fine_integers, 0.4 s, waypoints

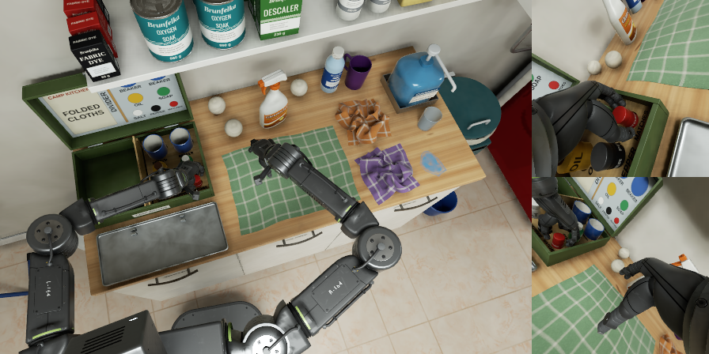R 552 -283 1087, 0 0 -100, 93 37 0, 81, tips 13 -10 103, 20 89 105, 6 89 105, -8 34 55, -18 33 51. L 576 -73 965, -4 -2 -100, -88 47 3, 38, tips 12 -14 105, 20 -64 105, 6 -65 105, -8 -34 55, -18 -33 50. Base. Camera 117 -214 2077, 36 -7 -93, -17 -98 1
55168,-28328,108722,-17588,-26029,-69,8060,1272,-1036,10330,2013,8853,10452,562,8937,10538,-827,3410,5518,-1807,3253,5055,57605,-7348,96463,15963,-26491,-84,3797,1241,-1390,10454,2041,-6404,10549,564,-6489,10516,-805,-3421,5543,-1783,-3275,5009,0,0,0

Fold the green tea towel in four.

55171,-28330,108720,-17591,-26034,-55,8060,1277,-1040,10349,2013,8877,10454,556,8941,10531,-829,3413,5516,-1790,3246,5058,57472,-7309,99950,16171,-26854,-140,3780,1256,-1333,10453,2038,-6411,10546,560,-6496,10512,-806,-3421,5547,-1735,-3211,4950,4,-16,-1
